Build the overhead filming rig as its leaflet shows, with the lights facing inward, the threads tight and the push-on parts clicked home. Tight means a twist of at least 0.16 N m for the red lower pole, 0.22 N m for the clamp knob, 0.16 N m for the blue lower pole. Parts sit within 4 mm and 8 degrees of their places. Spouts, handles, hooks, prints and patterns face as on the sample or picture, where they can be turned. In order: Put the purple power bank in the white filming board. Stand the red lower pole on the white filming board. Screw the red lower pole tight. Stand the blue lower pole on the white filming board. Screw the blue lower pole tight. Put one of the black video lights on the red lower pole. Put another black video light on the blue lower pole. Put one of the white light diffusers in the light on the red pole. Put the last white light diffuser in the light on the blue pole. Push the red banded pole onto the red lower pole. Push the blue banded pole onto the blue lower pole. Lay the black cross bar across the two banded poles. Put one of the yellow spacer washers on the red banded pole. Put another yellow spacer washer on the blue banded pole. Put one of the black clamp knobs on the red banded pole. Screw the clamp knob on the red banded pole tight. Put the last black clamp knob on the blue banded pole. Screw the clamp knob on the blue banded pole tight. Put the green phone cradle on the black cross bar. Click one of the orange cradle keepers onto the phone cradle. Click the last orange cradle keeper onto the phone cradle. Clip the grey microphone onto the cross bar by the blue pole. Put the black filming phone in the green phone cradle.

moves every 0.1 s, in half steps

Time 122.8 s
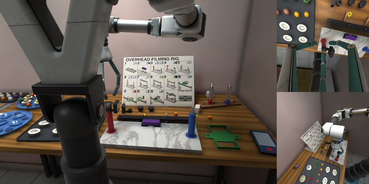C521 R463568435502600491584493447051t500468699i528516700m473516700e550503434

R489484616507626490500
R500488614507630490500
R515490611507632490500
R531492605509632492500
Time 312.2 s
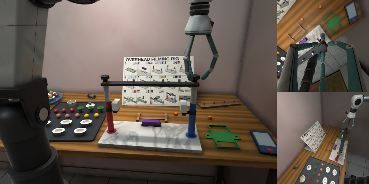C521 R550546410500600500533500406040t500474700i523513700m477513699e565467323

R497496500500368500500
R496496499500368500500
R496498499500368500500
R497498498500368500500
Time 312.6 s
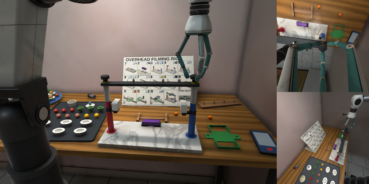C521 R550546410500600500590500456040t500474700i523513700m477513699e565467323

R497498498500368500500e498500496
R498498499500368500500
R497496500500368500500
R497496500500368500500
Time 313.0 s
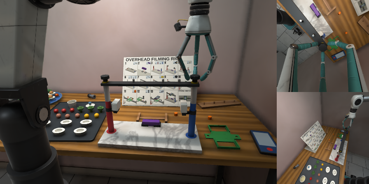C521 R550546410500600500595500532040t500474700i523513700m477513699e565467323

R497496498500368500500e499504492
R497498498500370500500
R497498498500384500500
R498498499500406500500
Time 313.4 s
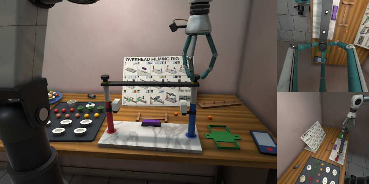C521 R550546410500600500547500588040t500474700i523513700m477513699e565467322

R497498500500440500500
hold
hold
hold
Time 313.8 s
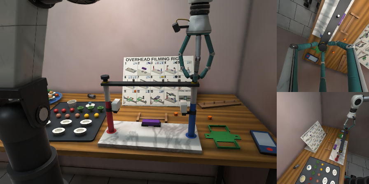C521 R550546410500600500523500597040t500474700i523513700m477513699e565467322

hold
Rt500503500i497499500m502499500
R497498498501504498500t500505500i495498500m504498500
R497498498501508498500t500505500i496498500m504498500
R497498498500512500500t500505500i496497500m504498500
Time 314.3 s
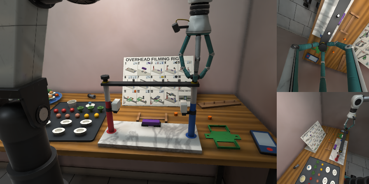C521 R550546410500600500525499597032t500478700i519511700m481511699e565467322

R497496498500522500500t500500499i496497500m504498500
R497496500500538500500t500502499i498499499m502499499
R497498500500562500500t500510497i489495496m510493496
R497498498500586500500t500517495i480491493m518488493e499504494
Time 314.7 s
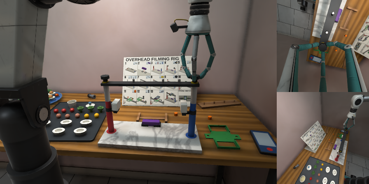C521 R550546410500600500544500590029t500479699i518510699m482512699e565467322

R497498498500606500500t500521493i475488490m523484490
R498498499500618500500
R497498500500626500500t500519494i476487490
R497496500500630500500
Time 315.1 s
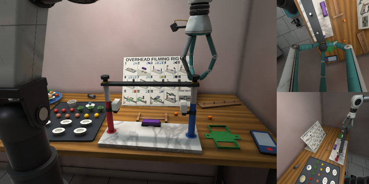C521 R550546410500600500590500545027t500480699i518510699m483511699e565467323

R497496500500630500500e500502497
R498496499500630500500
R498496499501630498500
R497496498501630498500
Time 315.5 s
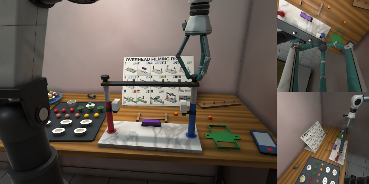C521 R550546410500600500595500470027t500480699i517510699m483511699e565467323

R497496498501630498500e498500496
R497498498500630500500
R498496499500630500500
R497496500500630500500
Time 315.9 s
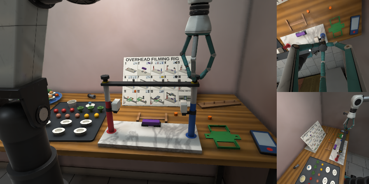C521 R550546410500600500548500412027t500480699i517510699m483511699e565467323

R496496499501630498500e499500494
R497496498501630498500
R497496498501630498500
R497496498502630501500i475488490m522484490e498502493
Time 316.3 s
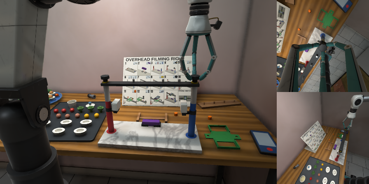C521 R550546410501600500474500403027t500480699i517510699m483511699e565467323

R496496499502630501500
R497496498500630500500
R496496499500630500500
R496496499500630500500t500518494i475489490m521482490e499502494
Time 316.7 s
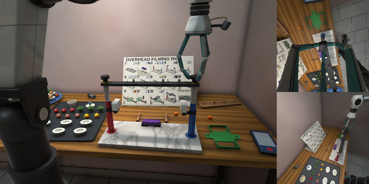C521 R550546410500600500415500448027t500480699i518509699m484512699e565467323

R496496499500630500500
R497496498500628500500i473492490m519481491
R498496499500614500500
R497496498500594500500i471495490m517479491
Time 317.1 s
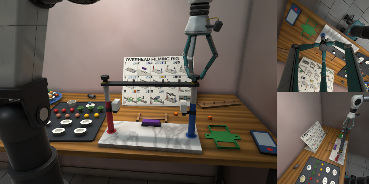C521 R550546410500600500402500518027t500480698i520506699m486513698e565467323

R497496498500560500500i470496490m515477491
R497496498500532500500i469498490m514476492
Ri468499490m513475492
hold
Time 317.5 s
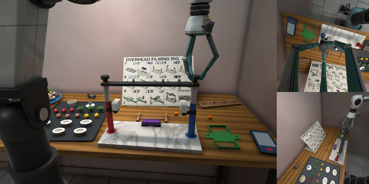C521 R550546410500600500410500543027t500480698i520506699m487514698e565466323

Ri467500490m513473491
hold
Rt500509498i485497496m509489496
R497494498t500501500i500499500m501500500
